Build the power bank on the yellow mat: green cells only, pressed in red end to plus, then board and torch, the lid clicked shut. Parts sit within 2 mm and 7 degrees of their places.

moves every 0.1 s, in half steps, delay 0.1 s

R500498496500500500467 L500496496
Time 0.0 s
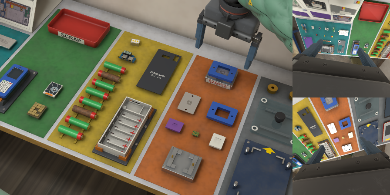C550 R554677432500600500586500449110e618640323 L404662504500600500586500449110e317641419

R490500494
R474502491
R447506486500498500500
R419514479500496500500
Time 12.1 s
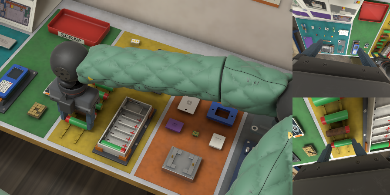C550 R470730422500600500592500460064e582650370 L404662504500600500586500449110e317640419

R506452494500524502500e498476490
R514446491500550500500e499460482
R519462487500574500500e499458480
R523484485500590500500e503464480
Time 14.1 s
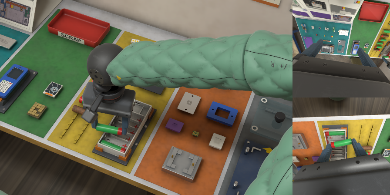C550 R492720410500600500404500528064e577602340 L404662504500600500586500449110e317641419

R519506487
hold
hold
hold
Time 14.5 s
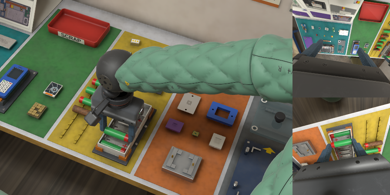C550 R496722407500600500408500539064e578601337 L404662504500600500586500449110e317641419

hold
R500504500500502500500
R500512500
R500514500
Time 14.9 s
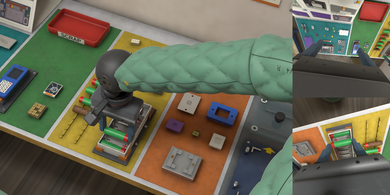C550 R496722408500600500408500540064e578601338 L404662504500600500586500449110e317641419

R502512498
R500512498
R500510496502500500510
R500506496502500500507
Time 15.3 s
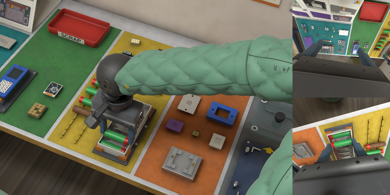C550 R496726408500600500408500540064e578603340 L404662504500600500586500449110e317641419

hold
R500498498
hold
hold
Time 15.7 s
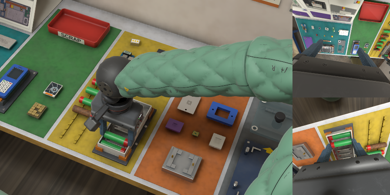C550 R496727408500600500408500540065e577603340 L404662504500600500586500449110e317641419

R500496498
R500488496
R500480496500500500468
R500482496
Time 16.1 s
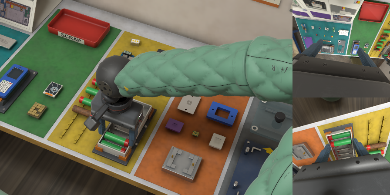C550 R496726408500600500408500540071e578602339 L404662504500600500586500449110e317641419

hold
hold
R502500498
R500504498
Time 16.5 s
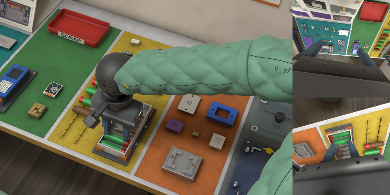C550 R495724408500600500408500540039e578602339 L404662504500600500586500449110e317641419

R500510496e489506518
R500512496e489508518
R500510498
R500510498
